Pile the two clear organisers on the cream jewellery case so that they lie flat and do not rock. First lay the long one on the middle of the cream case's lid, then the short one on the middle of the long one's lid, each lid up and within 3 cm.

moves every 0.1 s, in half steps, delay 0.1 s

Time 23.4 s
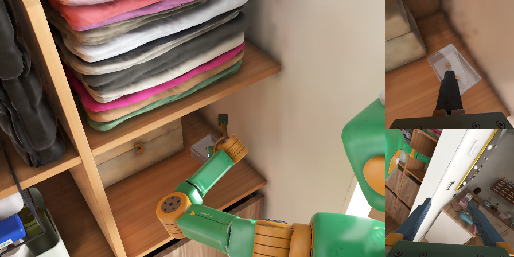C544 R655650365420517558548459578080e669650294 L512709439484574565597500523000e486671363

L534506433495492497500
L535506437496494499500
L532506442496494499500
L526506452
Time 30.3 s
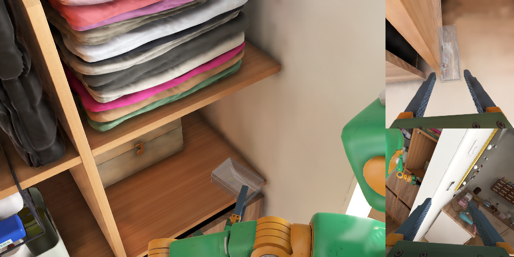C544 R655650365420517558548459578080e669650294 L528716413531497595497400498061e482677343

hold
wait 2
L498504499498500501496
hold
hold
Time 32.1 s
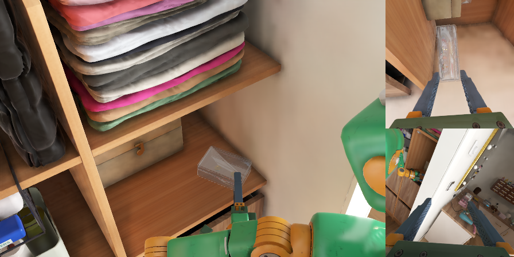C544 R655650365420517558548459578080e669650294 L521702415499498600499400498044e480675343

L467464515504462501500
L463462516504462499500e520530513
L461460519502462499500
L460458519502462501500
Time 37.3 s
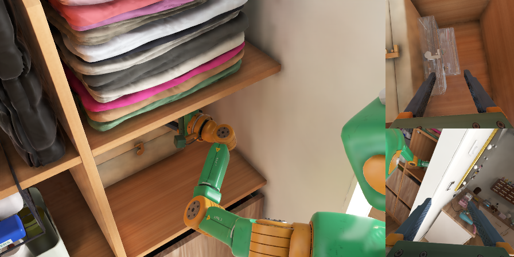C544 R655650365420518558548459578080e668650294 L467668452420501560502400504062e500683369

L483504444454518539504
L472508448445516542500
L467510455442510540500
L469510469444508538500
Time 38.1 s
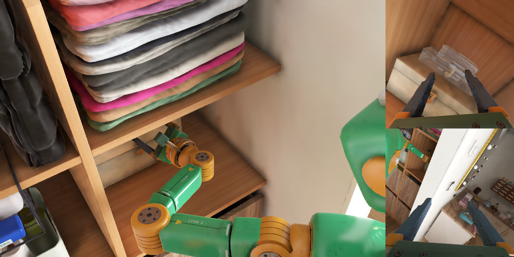C544 R655650365420517558548459578080e669650294 L460672438433513573557446562066e477659348

L487496520446524539500
L488492526454526537500
L487492528465524532500
L485492531477518523503
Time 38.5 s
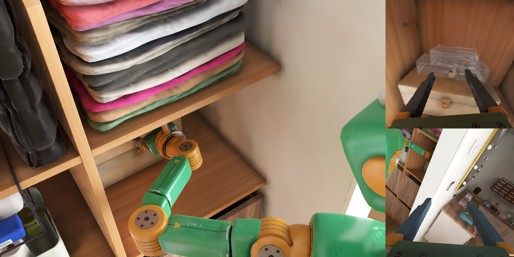C544 R655650365420518558548459578080e669650294 L457671442440522577576484563066e476658348

L481494530489510511500
L479496528
L478498525501500502500
L479498522
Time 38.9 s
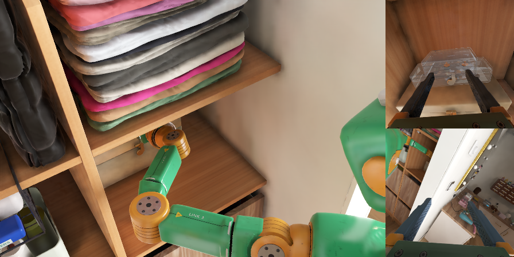C544 R655650365420518558548459578080e669650294 L454670450444525579582499557069e477652352

L482498517
L487498514500500500500
L492498508
L497498503
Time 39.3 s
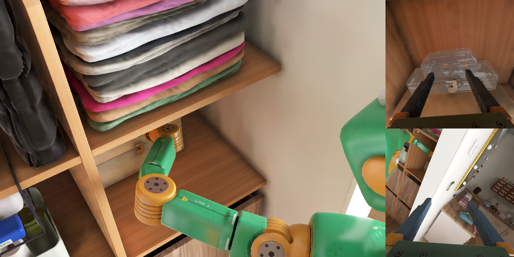C544 R655650365421518558548459578080e669650294 L450671454444524579582500558069e479646357

hold
hold
L504498491
L508496483
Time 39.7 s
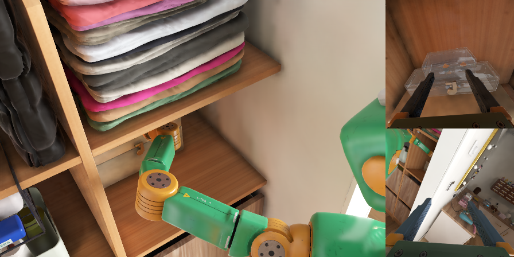C544 R655650365421518558548459578080e669650294 L450670455444524579582500558069e480645358

L518496468
L529498455500498500500
L540504440499496498500
L547508429499496498500
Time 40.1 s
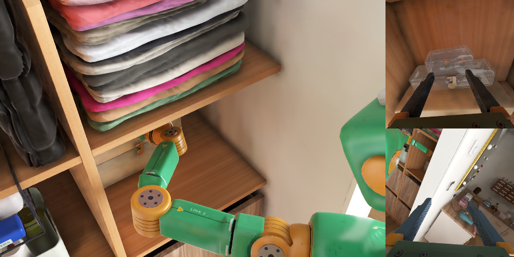C544 R655650365420518558548459578080e669650294 L453670449444524579582500558069e477652352

L545508428498496499500
L538510434498494499511
L528510449
L516506467
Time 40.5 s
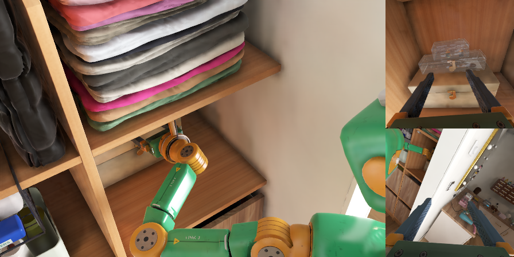C544 R655650365420518558548459578080e669650294 L463672433441526577580500561080e478668341

L506504484500498500500
hold
hold
hold
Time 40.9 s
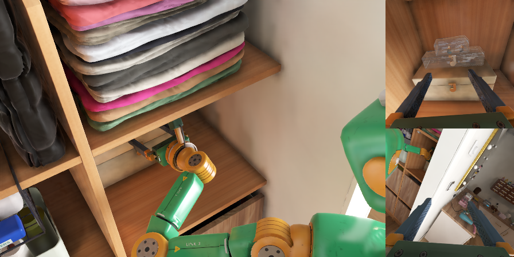C544 R655650365420518558548459578080e669650294 L465672431441525576579500561080e478669341

hold
hold
hold
hold
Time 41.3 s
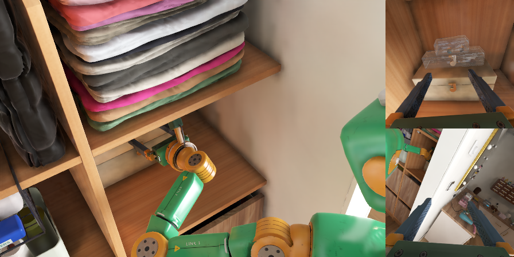C544 R655650365420518558548459578080e669650294 L465672431441526576579500561080e478669341

hold
hold
hold
hold
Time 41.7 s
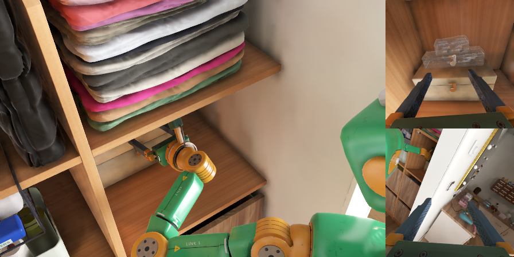C544 R655650365420518558548459578080e669650294 L465672431441526576579500561080e478669341

done
